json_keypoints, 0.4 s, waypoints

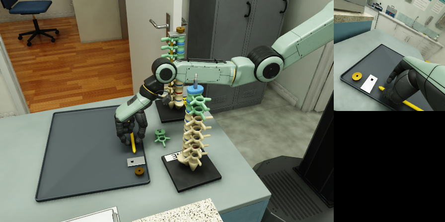R 877 -61 55, 2 17 -99, 99 -12 0, 8, tips 19 36 148, 21 75 150, 8 52 90, -13 48 80. Base. Camera 985 610 686, -26 -75 -60, -95 32 0
{"arm": {"points": [875.2, -80.9, 173.2, 863.1, -58.8, 55.1, 891.2, -62.3, 54.9], "thumb": [19.4, 36.5, 148.4], "index": [21.1, 75.3, 149.9], "middle": [8.0, 52.4, 89.8], "ring": [-13.4, 48.4, 79.8]}, "base": [0.0, 0.0, 0.000]}

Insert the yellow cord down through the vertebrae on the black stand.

{"arm": {"points": [874.9, -77.1, 143.3, 863.1, -55.0, 25.1, 891.1, -58.5, 25.0], "thumb": [19.6, 36.7, 148.4], "index": [21.0, 75.6, 149.9], "middle": [7.9, 52.3, 89.0], "ring": [-13.4, 48.3, 79.2]}}
